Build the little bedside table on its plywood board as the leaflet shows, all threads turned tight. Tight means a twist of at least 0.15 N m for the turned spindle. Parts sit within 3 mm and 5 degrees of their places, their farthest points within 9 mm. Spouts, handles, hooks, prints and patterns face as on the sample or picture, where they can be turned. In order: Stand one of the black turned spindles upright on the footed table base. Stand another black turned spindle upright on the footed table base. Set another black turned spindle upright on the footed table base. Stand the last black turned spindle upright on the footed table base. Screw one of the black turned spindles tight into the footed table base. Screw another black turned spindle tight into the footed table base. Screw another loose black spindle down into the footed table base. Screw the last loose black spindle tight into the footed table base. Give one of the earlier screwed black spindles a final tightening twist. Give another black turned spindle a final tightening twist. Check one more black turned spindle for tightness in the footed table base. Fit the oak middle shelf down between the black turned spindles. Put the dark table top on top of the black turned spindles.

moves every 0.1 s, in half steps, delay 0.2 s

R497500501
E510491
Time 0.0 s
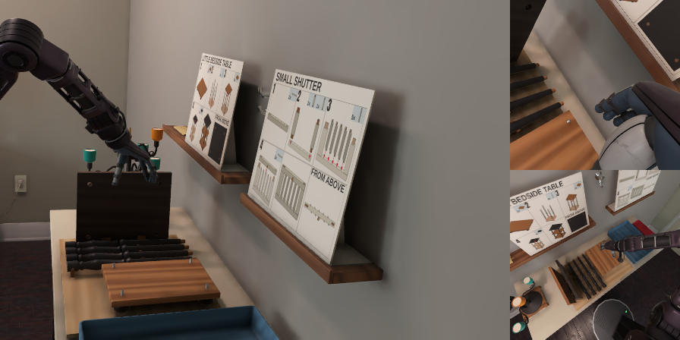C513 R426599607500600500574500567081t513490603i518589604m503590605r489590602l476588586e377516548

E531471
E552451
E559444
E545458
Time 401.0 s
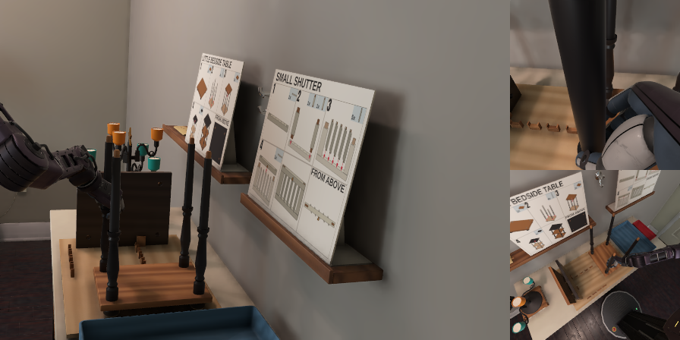C513 R410619607477577560597518515015t512527603i520550605m499559607r488550601l476549592e391569511

Rt507536479m505474486r502493498
R488510497498506506500
R488512497498508506500
R488510497496512505500
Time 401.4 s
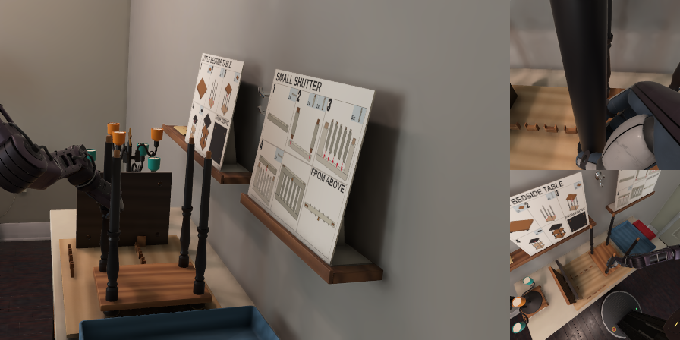C513 R410619607478577560598518512015t512527603i520550605m500559607r488551602l476549592e390570511

R488510499496510505500m504473485
R490510499498508506500
R490510499498506506500
R490510499499506504500t508536479m501473485
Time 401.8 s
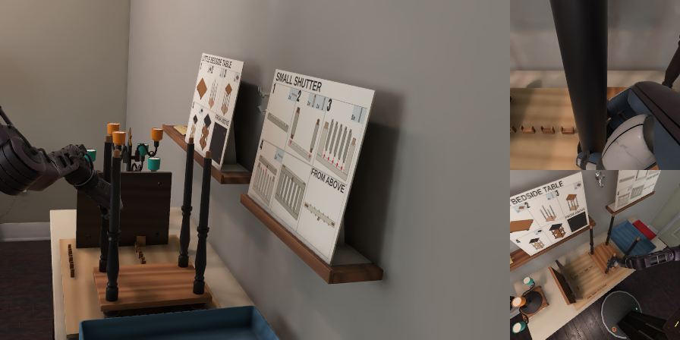C513 R410619607482577561598519506015t512527603i520549605m502559607r488551602l476549592e389572512

hold
R490510499499506504500e499502502
hold
R490510499497506503500
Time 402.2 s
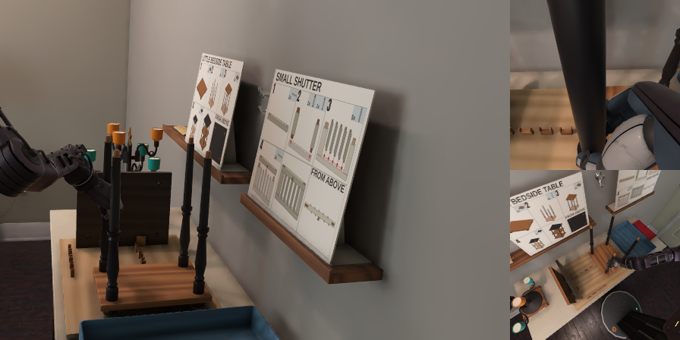C513 R410619607483577562598519504015t512527603i520549604m503560607r489551601l476549592e389572512

hold
R490510499499506504500
R490510499499506504500
R498500501500498500500
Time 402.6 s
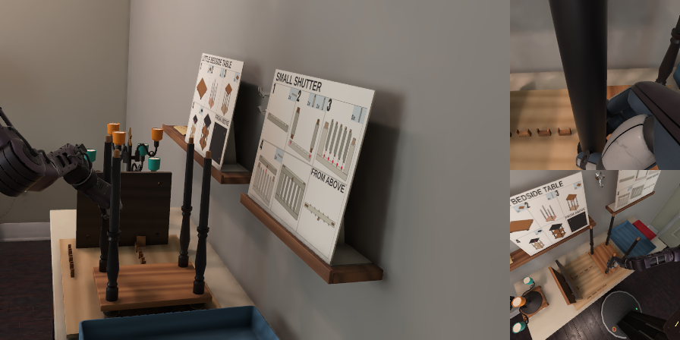C513 R410619607485577562598519501015t512527603i520549604m503560607r489551601l476549592e389573513

hold
hold
hold
hold
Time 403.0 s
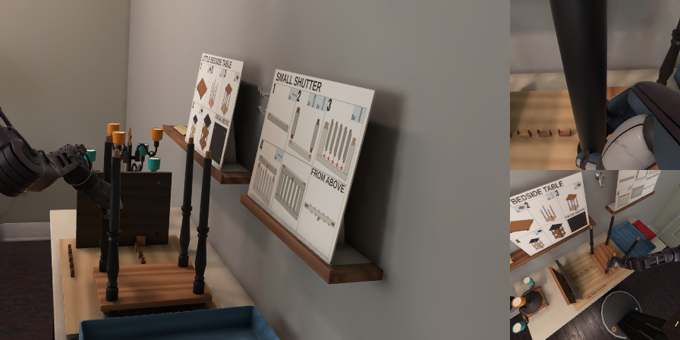C513 R410619607485577562598518502015t512526603i520549604m502559607r489550601l476549592e389573512

R496500501499504502500
R496500501499508502500
R496500501499510502500
R496500501499510502500
Rt509536479
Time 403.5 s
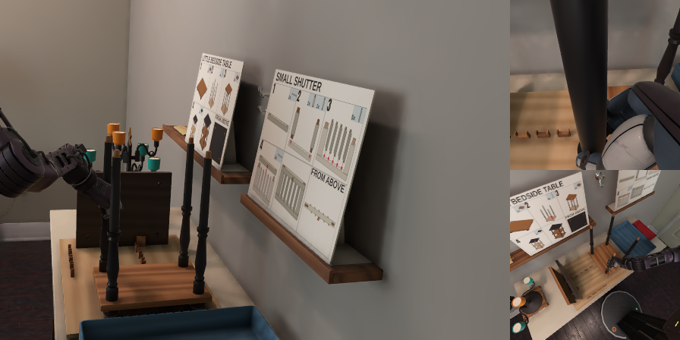C513 R410619607487577562598518499015t512526603i520549604m502559607r489550601l476549592e389573513

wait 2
Rt505520492i498490496m501485494r501497499
Rt499500500i500499500m500499500r500499500
Rt500498500i500502500m500502500r500502500l500502500
R498500501500502500500t500496500i500505500m501504500r500504500l500505500
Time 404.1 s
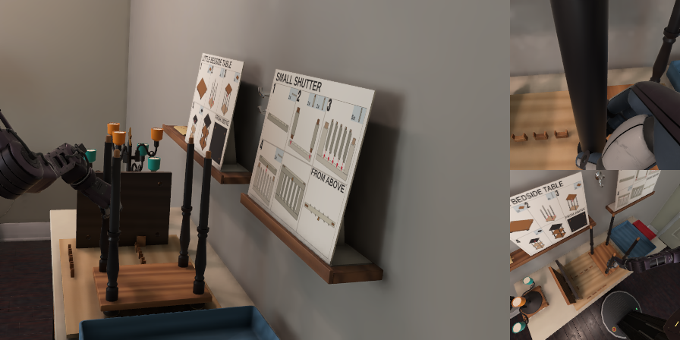C513 R410619607488577562598518496015t512526603i520549604m502560607r489550601l476549592e388574513

Rt500489500i501512500m501508498r500512500l499514500
Rt500481500i499522500m501514497r500519500l500517500
Rt501485501i499524500m501510498r501518500
Rt501493500i497513500m501502499r501509500l501510499
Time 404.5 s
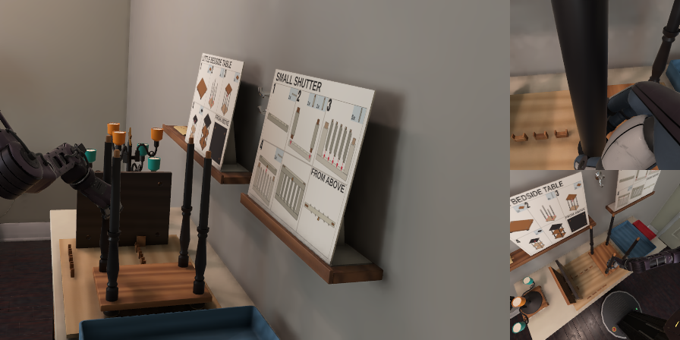C513 R410619607489577563598519495024t512522604i520552604m503565607r489555602l476555592e388574513

Ri498501500m500496500r501502500
Rt500501500i499496501r500499500
hold
Rm500499500
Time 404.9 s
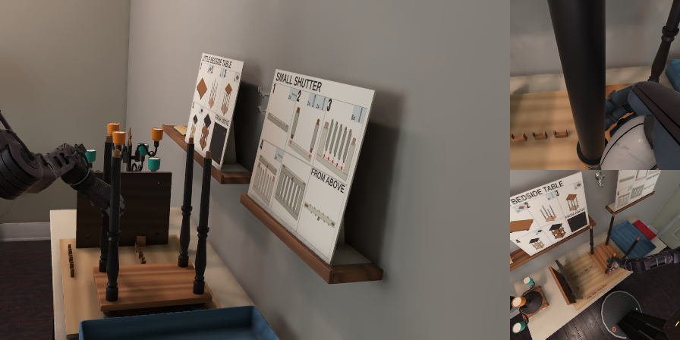C513 R410619607489577563598519495052t513508604i518573605m504572605r489571602l476570591e388574513

hold
hold
R498472501
R498442501
R499412502e530468496
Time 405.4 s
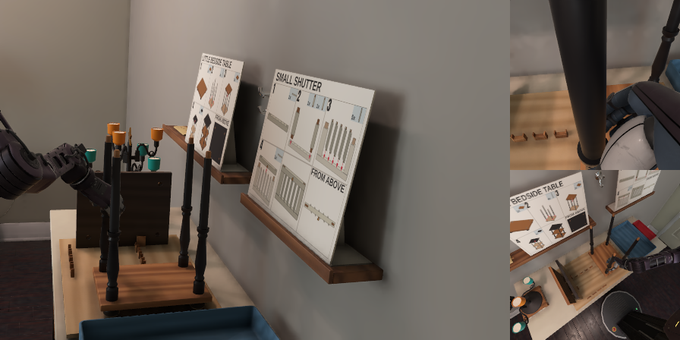C513 R410619607489577563598519495049t513509604i518570605m503570605r489571602l477571591e388574513

R499400502e535462500
R499392502e538458504
R498390501e543448508
R497388503e557424510
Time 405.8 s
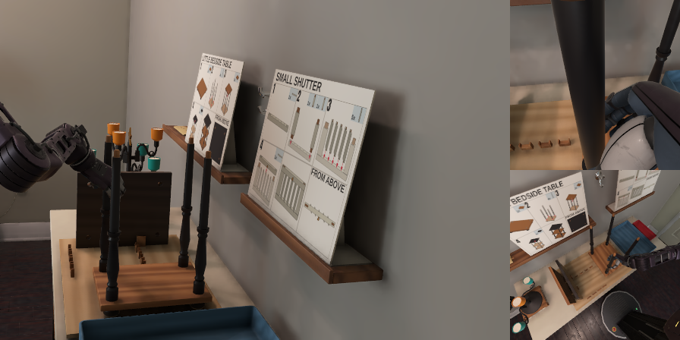C513 R410604607489577563598518494049t513509604i518570605m503570605r489571602l477571591e392569513

R497386503e571384512
R499388502e570358509
R500390500e556352507
R498392501e537364508
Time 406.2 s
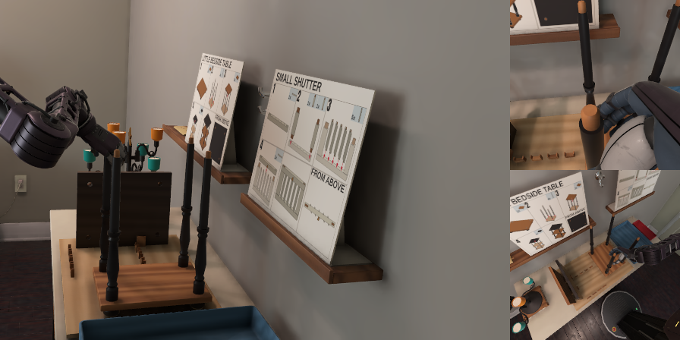C513 R410582607489577563598518495048t513509604i518570605m503570605r489571602l477571591e403555515

R498400501e520384502
R497418503e511406499
R498442501
R498470501
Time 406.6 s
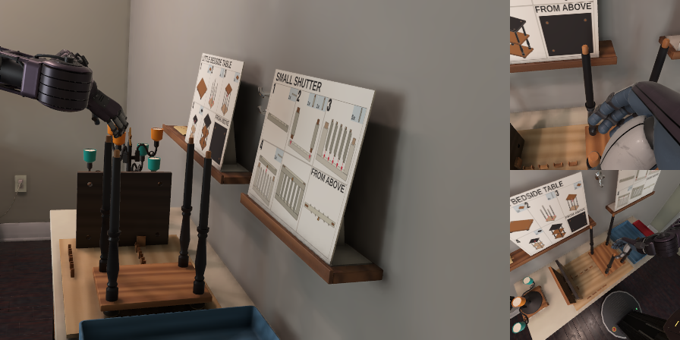C513 R410562607489577563598519494048t513509604i518570605m503570605r489571602l477571591e412529517

hold
hold
hold
hold
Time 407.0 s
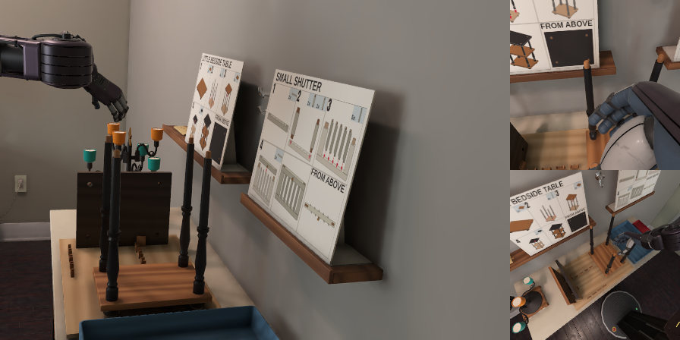C513 R410554607489577563598519495048t513509604i518570605m503570605r489571602l477571591e412521517

hold
hold
R497500503
hold
hold
R498500501
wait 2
B500504500
B500514500
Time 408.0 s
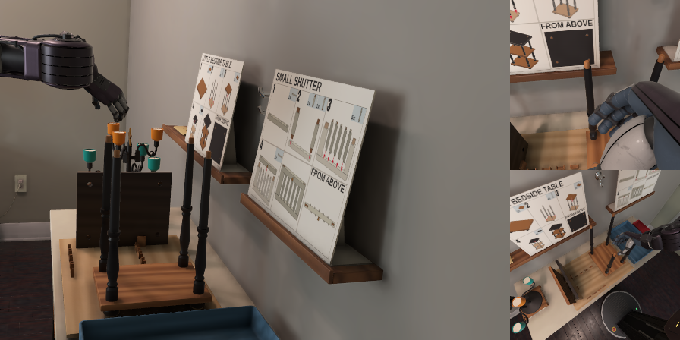C513 R410554607489577563598519495048t513509604i518570605m503570605r489571602l477571591e412521517

B500529500
B500543500
R491500516 B500553500
B500558500
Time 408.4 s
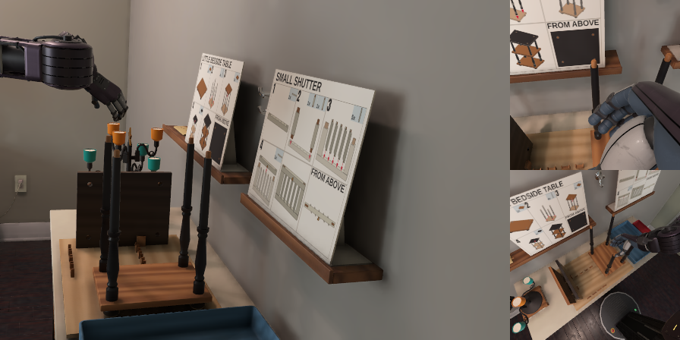C513 R408554613489577563598519495048t513509604i518570605m503570605r489571602l477571591e410521523

B500558500
B500554500
B500546500
B499533500
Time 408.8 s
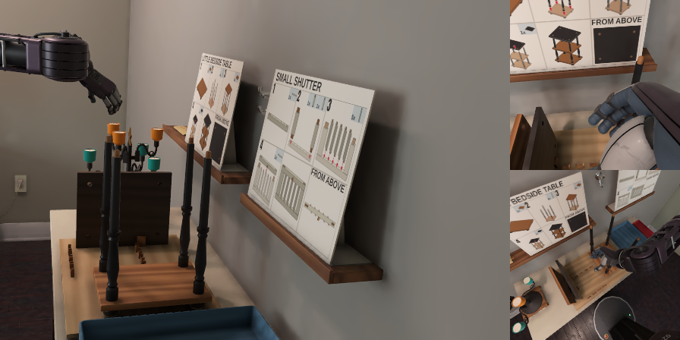C513 R398554638489577562598519495048t513509604i518570605m503570605r489571602l477571591e402521545

B499517500
hold
hold
hold
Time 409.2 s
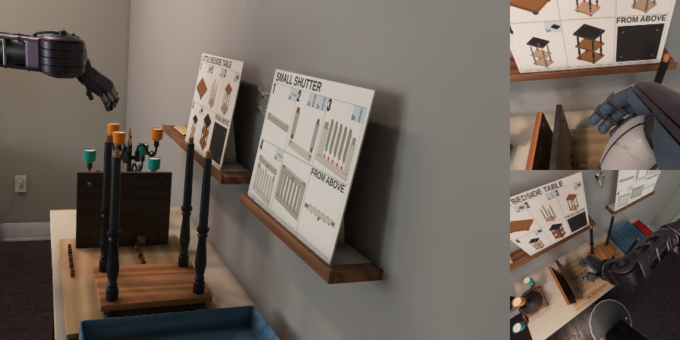C513 R393554650489578562598518495048t513509604i518570605m503570605r489571602l477571591e396521558

hold
hold
hold
hold
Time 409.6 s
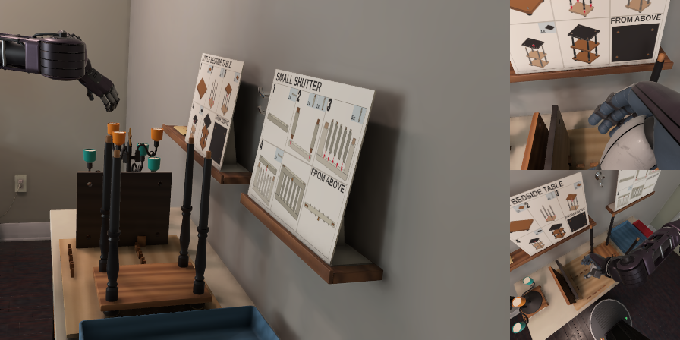C513 R394554647489577563598519495048t513509604i518570605m503570605r489571602l477571591e396521558

hold
hold
hold
hold
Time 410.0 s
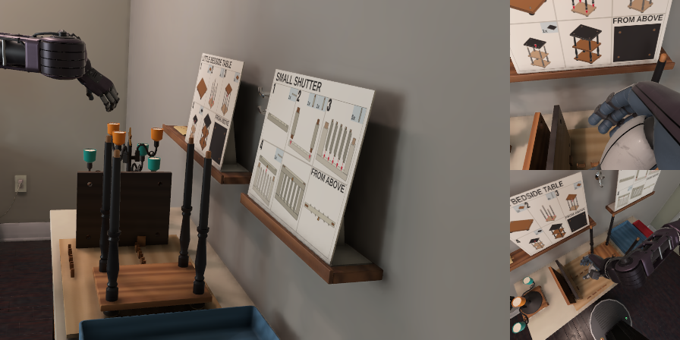C513 R394554648489577563598519495048t513509604i518570605m503570605r489571602l477571591e396521558

hold
hold
hold
hold
